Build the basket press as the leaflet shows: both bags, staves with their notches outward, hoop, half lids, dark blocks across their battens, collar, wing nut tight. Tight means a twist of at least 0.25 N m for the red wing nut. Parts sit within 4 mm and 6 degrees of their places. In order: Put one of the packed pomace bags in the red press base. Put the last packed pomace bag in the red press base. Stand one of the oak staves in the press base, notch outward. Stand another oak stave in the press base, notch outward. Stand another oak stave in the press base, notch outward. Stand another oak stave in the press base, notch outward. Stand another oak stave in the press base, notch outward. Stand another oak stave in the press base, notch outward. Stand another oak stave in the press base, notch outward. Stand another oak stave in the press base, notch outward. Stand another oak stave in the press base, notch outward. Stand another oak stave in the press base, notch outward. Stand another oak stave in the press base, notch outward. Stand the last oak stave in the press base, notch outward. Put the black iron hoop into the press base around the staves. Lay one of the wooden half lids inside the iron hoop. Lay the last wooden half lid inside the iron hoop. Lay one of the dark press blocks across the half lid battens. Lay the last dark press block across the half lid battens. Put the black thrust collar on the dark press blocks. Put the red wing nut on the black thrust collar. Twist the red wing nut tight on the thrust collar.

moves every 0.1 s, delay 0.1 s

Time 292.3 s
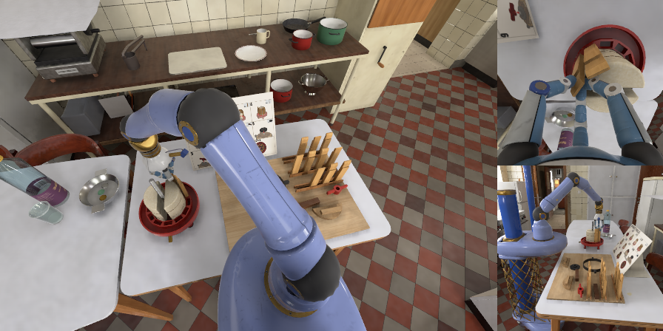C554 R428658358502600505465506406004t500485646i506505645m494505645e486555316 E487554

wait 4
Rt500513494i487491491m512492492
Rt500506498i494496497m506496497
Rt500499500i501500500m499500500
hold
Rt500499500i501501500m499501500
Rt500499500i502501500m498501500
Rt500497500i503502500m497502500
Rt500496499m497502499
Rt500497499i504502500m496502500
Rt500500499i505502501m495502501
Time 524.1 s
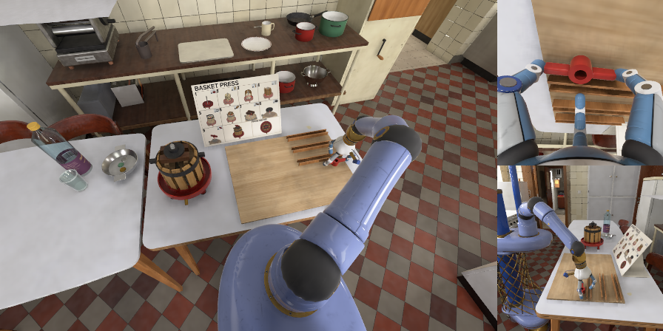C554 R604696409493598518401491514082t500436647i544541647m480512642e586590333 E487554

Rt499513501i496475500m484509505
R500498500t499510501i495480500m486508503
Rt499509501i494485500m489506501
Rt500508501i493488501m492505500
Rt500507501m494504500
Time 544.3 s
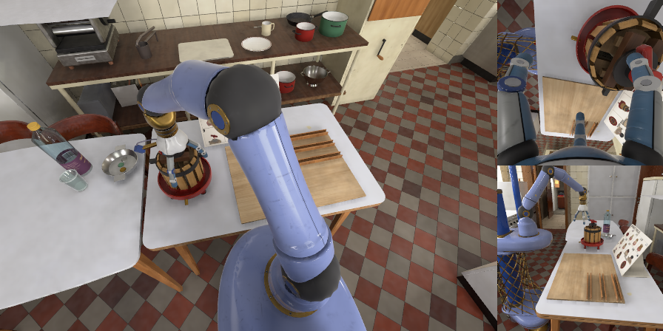C554 R445639358500600500508500600142t500418647i571541647m429541647e500542309 E487554

R495500503
R495500503
R495500503
R495500504i505502498
R495500504
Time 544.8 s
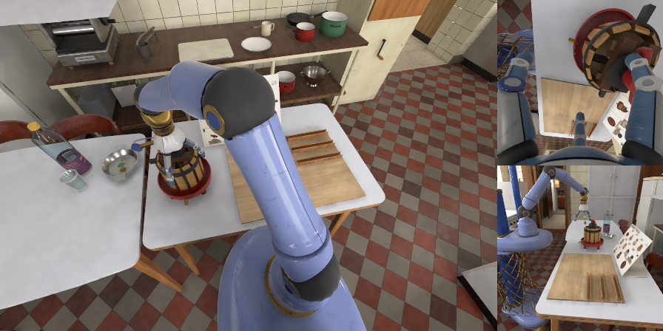C554 R442639360500600500508500600142t500418647i569540647m429541647e498544310 E487554

R496500504i506503498e500504506
R496500505i507504497
R500500500i508505496
Ri509506496
Ri508506496
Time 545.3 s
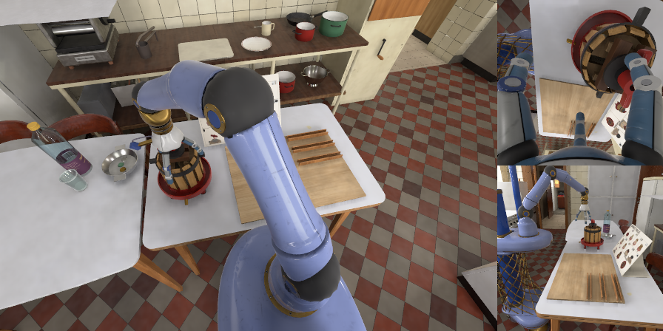C554 R441639360500600500508500600142t500418647i570540647m429541647e498545312 E487554

hold
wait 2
R499500502
R497500503
R496500505i506506496
R496500507
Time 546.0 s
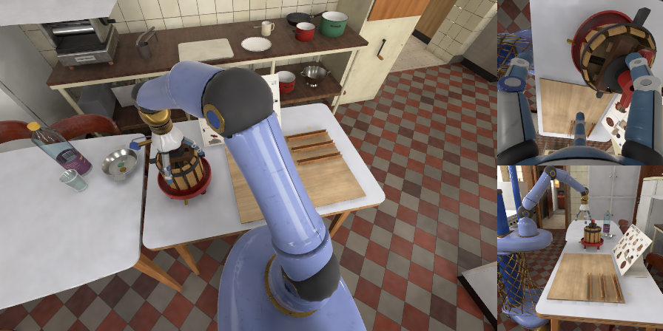C554 R441639361500600500508500600142t500418647i570540647m429541647e497545312 E487554

R496501508
R496501508i509508495
R497501508
Ri511511494
R498502504i513513493
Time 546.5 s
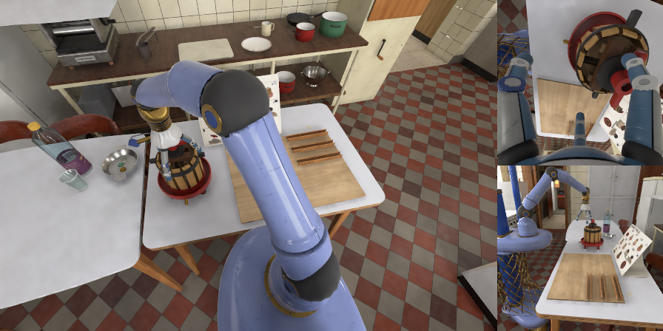C554 R439639364499600501507499600142t500418647i567535649m429541647e496547314 E487554

Ri514515492
Ri514516491
Ri515516490
Ri515517489
R499501502i516517488
R503500495i517518488
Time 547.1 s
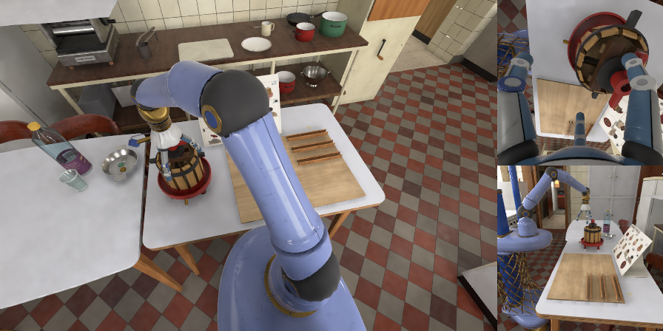C554 R439639364499600501507499600142t500418647i567536649m429541647e496547314 E487554

R506496489i517518488
R505482491
R505469495
R510466491i499498501
R516467485i490489507
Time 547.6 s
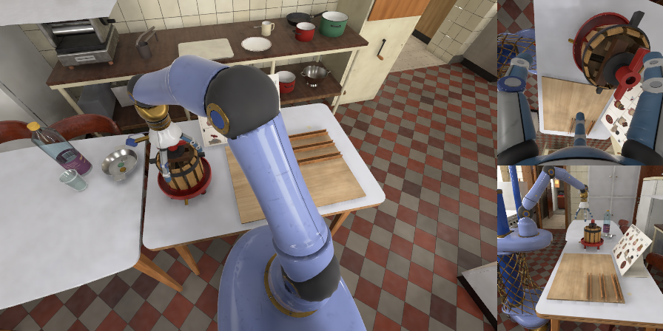C554 R442632359500600501508499600142t500418647i583554638m429541647e500542309 E487554

R521469480i489488508
R522472478i492492506
R519478481i496496503
R514485486
R508492493
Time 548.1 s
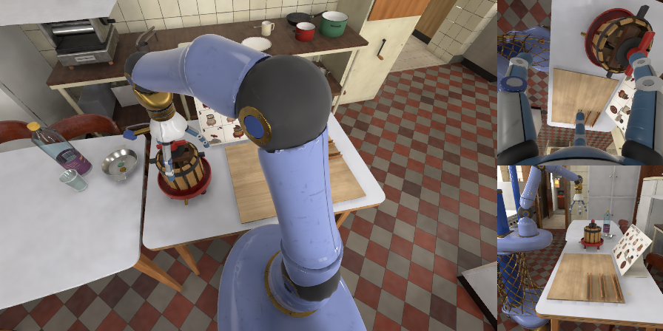C554 R452616349499600501508499600142t500418647i572542646m429541647e511533297 E487554

R503497498499500499500
hold
hold
hold
hold
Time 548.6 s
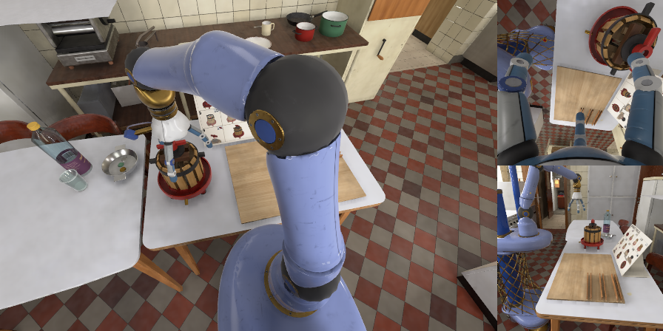C554 R454614347500600500508500600142t500418647i572541646m429541647e512532295 E487554

hold
hold
hold
hold
hold
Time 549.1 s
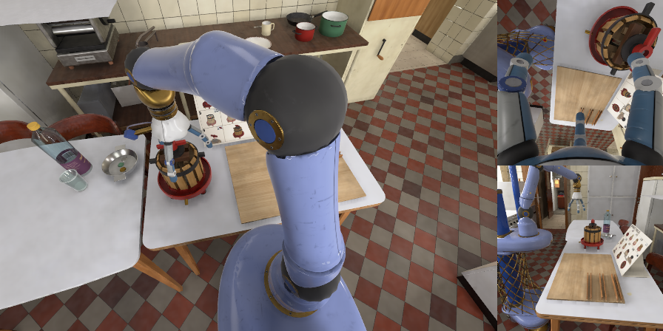C554 R454614347500600500508500600142t500418647i572541646m429541647e512532295 E487554

hold
hold
hold
hold
hold
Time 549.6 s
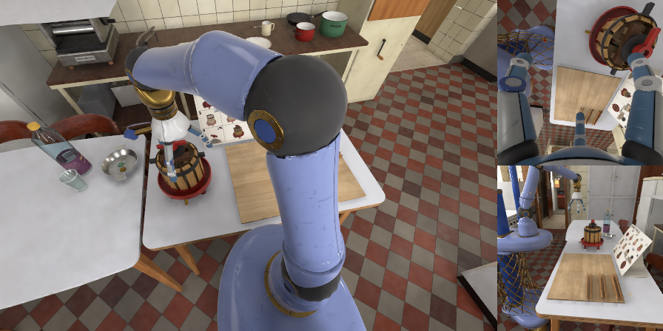C554 R454614347500600500508500600142t500418647i572541646m429541647e512532295 E487554

done
